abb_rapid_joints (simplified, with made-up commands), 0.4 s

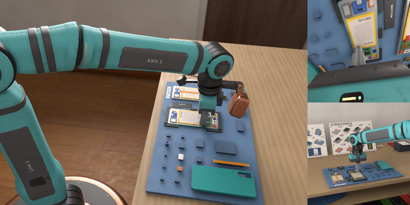R joints -27 -10 116 0 74 29, 493 223 28, 0 0 -100, 3 100 0, 0. Camera 400 -477 666, -8 77 -64, 99 11 2
MoveAbsJ [-27.3,-9.5,115.9,0.0,73.6,29.0], v10, fine, tool0;
g_MoveTo 0.0;

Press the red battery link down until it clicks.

MoveAbsJ [-27.3,-9.7,115.4,0.1,74.3,29.0], v10, fine, tool0;
g_MoveTo 0.2;
